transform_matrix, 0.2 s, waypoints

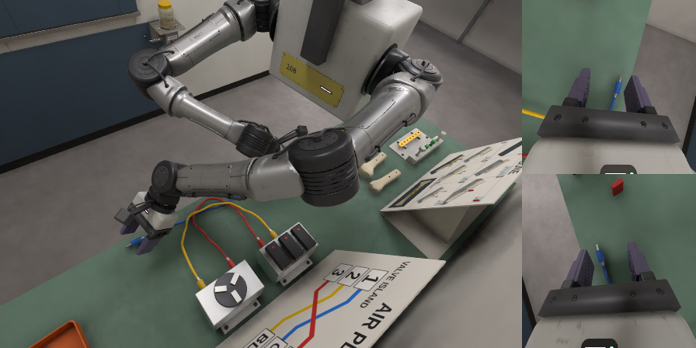R 222 72 69, -66 25 -71, 35 94 0, 55. L 665 -16 69, 70 -2 -71, -3 -100 0, 55. Base. Camera 722 325 714, -50 -34 -80, -67 73 11
right matrix: -0.663 0.352 -0.660 0.222 0.249 0.936 0.250 0.072 0.706 0.001 -0.709 0.069; gripper: 0.055
left matrix: 0.711 -0.034 0.702 0.665 -0.024 -0.999 -0.024 -0.016 0.703 0.001 -0.711 0.069; gripper: 0.055
base: 0.000 0.000 0.000

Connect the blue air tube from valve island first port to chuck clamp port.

right matrix: -0.697 0.236 -0.677 0.214 0.166 0.972 0.168 0.058 0.697 0.005 -0.717 0.067
left matrix: 0.710 -0.164 0.685 0.658 -0.117 -0.987 -0.115 -0.033 0.694 0.002 -0.720 0.066
